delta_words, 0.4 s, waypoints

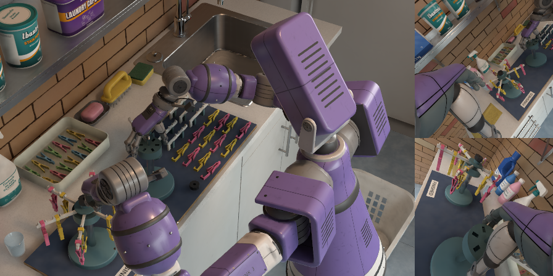R -161 1298 1355, 0 100 0, -86 0 -51, 90, tips 15 -6 125, 24 99 125, 6 99 125, -10 40 66. L -197 1028 874, 0 100 0, 62 0 -78, 90, tips 15 6 124, 23 -99 125, 6 -99 125, -10 -40 66. Base. Camera 1477, 1 68 73, 100 -1 0

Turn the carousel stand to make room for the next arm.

R right 0 close 12t500506500i500491500m500492500r500500500 L right 0 open 1t500500500i500500500m500500501r500500500 B500500500
